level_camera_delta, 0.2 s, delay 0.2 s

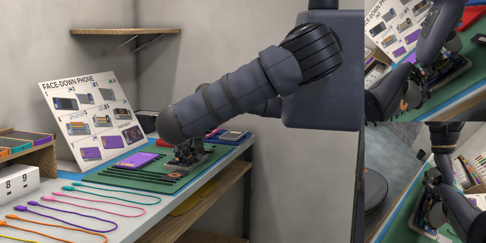R 46 418 1469, -3 100 -6, -40 -7 -91, 0, tips 17 40 105, 19 51 107, 7 44 68, -10 42 60, -22 40 54. L 17 421 1401, -4 100 2, 90 4 -44, 0, tips 18 -36 106, 19 -54 108, 7 -44 65, -10 -41 58, -21 -41 53. Base. Camera 1291, 0 20 98, 100 0 0

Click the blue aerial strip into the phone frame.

R500504500500500500501t501504499i500496499m500500500r500500500l501500499 L499501500t500497499i501503498m500500500r500500500l501500500 B500500500
